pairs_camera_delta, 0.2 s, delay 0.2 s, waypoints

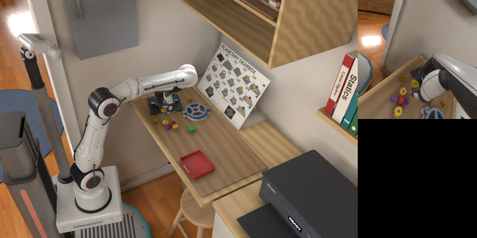R -74 -52 1796, -1 76 65, -71 -46 53, 14, tips 22 41 176, 22 90 178, 9 62 90, -14 59 80, -31 59 73. Base. Camera 1245, 1 -75 -67

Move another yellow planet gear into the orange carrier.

position x=-11 y=-46 z=+29 rotation rx=+0.8 ry=+6.7 rz=+5.3 grip=-14 thumb thumb_x=-1 thumb_y=+7 thumb_z=-2 index index_x=+1 index_y=-8 index_z=-2 middle middle_x=+0 middle_y=+1 middle_z=-1 ring ring_x=+0 ring_y=+1 ring_z=-1 little little_x=+1 little_y=+0 little_z=+0 | base forward=-1 left=+0 turn_left=+0.0
